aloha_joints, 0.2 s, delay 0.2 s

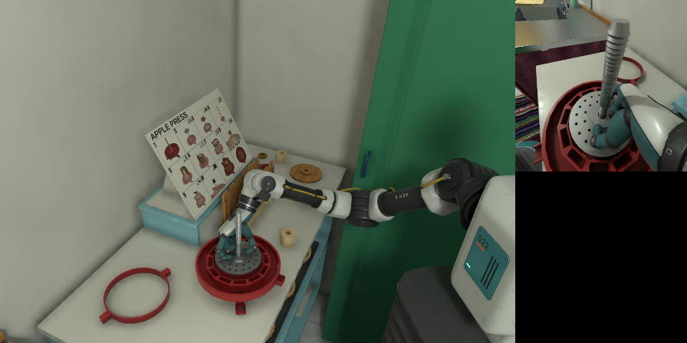R joints 23 40 90 73 -82 0, 507 -347 924, -19 48 -86, 96 27 -6, 25, tips 16 20 109, 18 74 108, 6 44 65, -9 41 59, -20 36 57. Torso joints 374. Base. Camera 560 434 1727, -10 -83 -55, -99 10 3
[0.395, 0.698, 1.570, 1.266, -1.432, -0.009, 0.26, 0.016, 0.020, 0.109, 0.018, 0.074, 0.108, 0.006, 0.044, 0.065, -0.009, 0.041, 0.059, -0.020, 0.036, 0.057, 0.374, 0.000, 0.000, 0.000]

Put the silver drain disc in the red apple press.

[0.380, 0.659, 1.507, 1.235, -1.396, -0.079, 0.10, 0.019, 0.046, 0.098, 0.020, 0.051, 0.095, 0.006, 0.044, 0.065, -0.010, 0.040, 0.059, -0.019, 0.036, 0.058, 0.374, 0.000, 0.000, 0.000]
